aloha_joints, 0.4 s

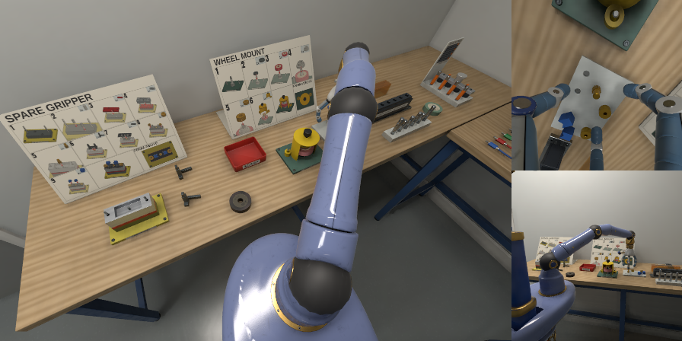R joints 29 57 -6 46 5 77 -44, 594 -325 72, 0 0 -100, 98 18 0, 82, tips 0 -49 147, 42 24 146, -42 24 147. Torso joints 531. Base. Head -14 54. Camera 11 133 666, 57 -14 -81, -24 -97 0
[0.506, 1.001, -0.106, 0.805, 0.091, 1.340, -0.764, 0.57, 0.000, -0.049, 0.147, 0.042, 0.024, 0.146, -0.042, 0.024, 0.147, 0.531, 0.000, 0.000, 0.000, -0.246, 0.943]

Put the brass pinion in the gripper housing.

[0.504, 1.006, -0.104, 0.873, 0.093, 1.264, -0.763, 0.36, 0.000, -0.031, 0.147, 0.029, 0.016, 0.147, -0.028, 0.016, 0.147, 0.531, 0.000, 0.000, 0.000, -0.245, 0.943]
